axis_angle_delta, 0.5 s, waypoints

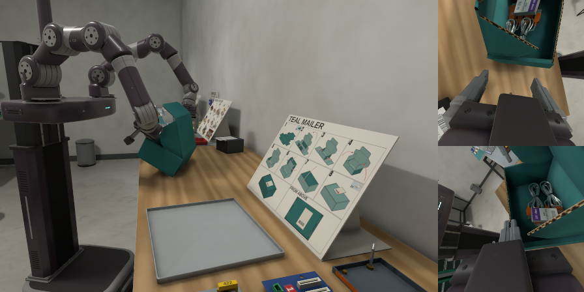R 423 -85 155, -30 81 -50, 87 1 -50, 2. L 491 185 139, -1 -45 -89, -100 -1 2, 94. Base. Camera 841 -1049 355, -14 96 -22, 99 15 3

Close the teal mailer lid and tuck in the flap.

right position: 1.7 0.0 2.1; rotation: 0.00 1.00 -0.03 14.6; gripper: 0.0
left position: 0.0 0.0 0.0
base: 0.0 0.0 0.0
